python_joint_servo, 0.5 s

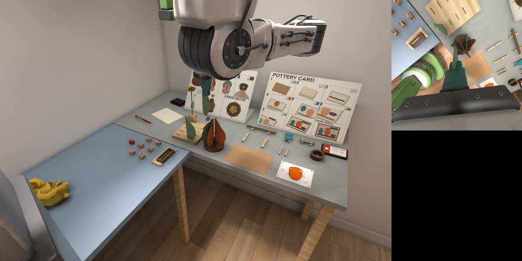R joints 10 84 -93 109 -97 89 21, 623 296 1093, 1 1 -100, 98 -20 1, 2. Torso joints 568. Base. Camera 10 -271 1452, 58 60 -55, 71 -71 -4
arm.servo_j([0.171, 1.467, -1.625, 1.896, -1.697, 1.548, 0.360])
arm.gripper.move(0.002)
torso.move(0.568)
base.move(0.000, 0.000, 0.000)

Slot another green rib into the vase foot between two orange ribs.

arm.servo_j([0.367, 1.335, -1.782, 1.993, -1.879, 1.480, 0.659])
arm.gripper.move(0.000)
torso.move(0.569)
